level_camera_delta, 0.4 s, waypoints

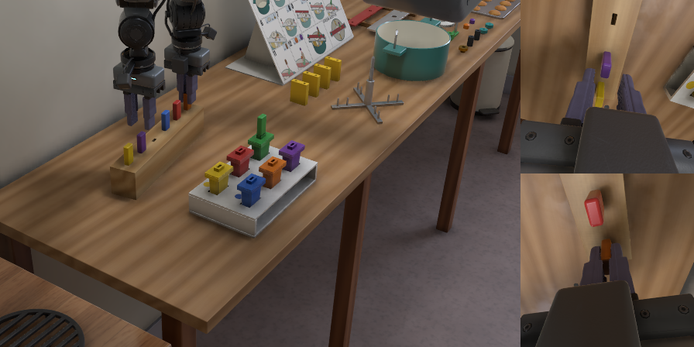R -136 869 1714, 0 100 0, -92 0 38, 11. L -218 824 1508, 0 100 0, 93 0 -37, 30. Base. Camera 969, 2 53 85, 100 -4 0

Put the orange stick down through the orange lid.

R500477500500500500489 L499520502500499500500 B500500500
